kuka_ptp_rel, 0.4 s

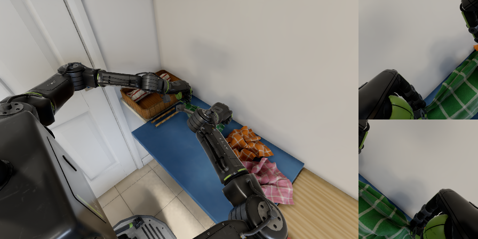R joints 67 15 -78 89 15 -68 70, 610 30 123, 35 6 -93, 92 16 36, 0, tips 13 39 124, 20 52 126, 4 51 126, -13 47 122, -27 49 109. L joints 72 54 -84 100 33 -40 56, 609 214 122, 34 -8 -94, -91 23 -35, 0, tips 14 -36 124, 19 -51 125, 4 -51 126, -13 -47 122, -28 -49 109. Torso joints 411. Base. Camera 162 -265 669, 44 54 -72, 75 -66 -4

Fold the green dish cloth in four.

R: PTP_REL {A1 -3.58, A2 1.16, A3 -1.21, A4 1.67, A5 -13.11, A6 3.06, A7 5.79}
L: PTP_REL {A1 -8.90, A2 0.70, A3 6.14, A4 0.96, A5 -17.78, A6 4.55, A7 10.05}
L: GRIP(0.0)
